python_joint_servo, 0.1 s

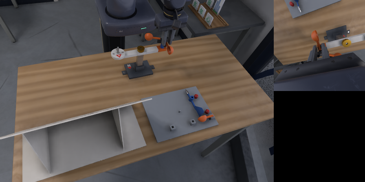R joints -16 23 109 2 46 14, 395 104 179, 3 4 -100, 0 -100 -4, 17. Torso joints 526. Base. Camera 909 -227 665, -53 23 -82, 31 95 7
arm.servo_j([-0.280, 0.393, 1.910, 0.043, 0.802, 0.248])
arm.gripper.move(0.017)
torso.move(0.526)
base.move(0.000, 0.000, 0.000)

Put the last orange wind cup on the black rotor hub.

arm.servo_j([-0.279, 0.385, 1.905, 0.042, 0.815, 0.243])
arm.gripper.move(0.022)
